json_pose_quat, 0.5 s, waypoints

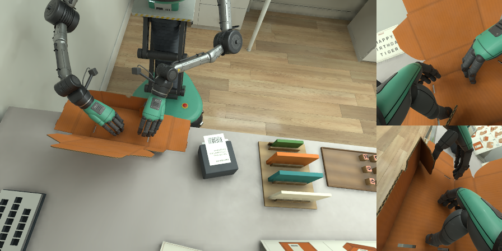R 573 -135 868, 2 -3 -100, 32 95 -2, 76, tips 15 1 124, 21 92 126, 4 93 125, -13 93 121, -27 93 108. L 573 -3 893, 16 -33 -93, -99 -1 -16, 71, tips 15 -5 125, 21 -90 126, 4 -91 125, -12 -92 122, -28 -93 108. Base. Camera 964 166 1689, -45 1 -89, -9 99 6
{"right": {"position": [0.573, -0.135, 0.868], "rotation": [0.011, 0.160, 0.987, -0.011], "gripper": 0.076, "thumb": [0.015, 0.001, 0.124], "index": [0.021, 0.092, 0.126], "middle": [0.004, 0.093, 0.125], "ring": [-0.013, 0.093, 0.121], "little": [-0.027, 0.093, 0.108]}, "left": {"position": [0.573, -0.003, 0.893], "rotation": [0.062, 0.688, -0.701, 0.178], "gripper": 0.071, "thumb": [0.015, -0.005, 0.125], "index": [0.021, -0.090, 0.126], "middle": [0.004, -0.091, 0.125], "ring": [-0.012, -0.092, 0.122], "little": [-0.028, -0.093, 0.108]}, "base": [0.000, 0.000, 0.000]}

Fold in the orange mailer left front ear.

{"right": {"position": [0.571, -0.136, 0.850], "rotation": [-0.001, 0.159, 0.987, -0.036], "gripper": 0.083, "middle": [0.003, 0.106, 0.126], "ring": [-0.012, 0.093, 0.121], "little": [-0.027, 0.094, 0.108]}, "left": {"position": [0.591, 0.058, 0.901], "rotation": [0.087, 0.687, -0.694, 0.198], "gripper": 0.072, "thumb": [0.016, -0.004, 0.125], "index": [0.021, -0.091, 0.125], "little": [-0.028, -0.094, 0.107]}}
